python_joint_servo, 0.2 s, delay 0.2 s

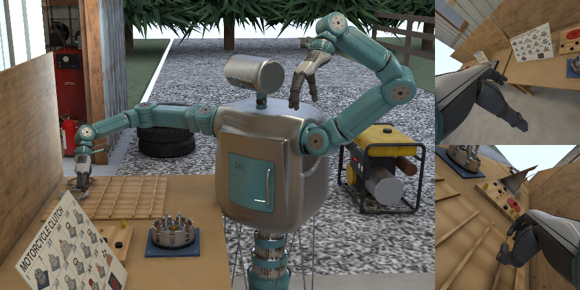R joints 72 87 -73 79 130 -55 -65, 474 -509 76, 10 8 -99, 75 65 12, 11, tips 18 28 106, 18 65 108, 7 44 74. L joints 22 130 42 101 -53 93 -145, 325 306 496, 0 0 -100, -100 0 0, 96, tips 15 12 123, 21 -106 124, 4 -106 125. Torso joints 276. Base. Camera 1563 1000 776, -75 -60 -28, -63 78 0
right.servo_j([1.263, 1.512, -1.273, 1.386, 2.264, -0.959, -1.127])
right.gripper.move(0.011)
right.move_thumb(0.018, 0.028, 0.106)
right.move_index(0.018, 0.065, 0.108)
right.move_middle(0.007, 0.044, 0.074)
left.servo_j([0.383, 2.263, 0.732, 1.769, -0.917, 1.625, -2.534])
left.gripper.move(0.096)
left.move_thumb(0.015, 0.012, 0.123)
left.move_index(0.021, -0.106, 0.124)
left.move_middle(0.004, -0.106, 0.125)
torso.move(0.276)
base.move(0.000, 0.000, 0.000)

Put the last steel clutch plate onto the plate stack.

right.servo_j([1.357, 1.338, -1.356, 0.769, 2.420, -1.281, -1.508])
right.gripper.move(0.012)
left.servo_j([0.383, 2.264, 0.732, 1.766, -0.917, 1.626, -2.535])
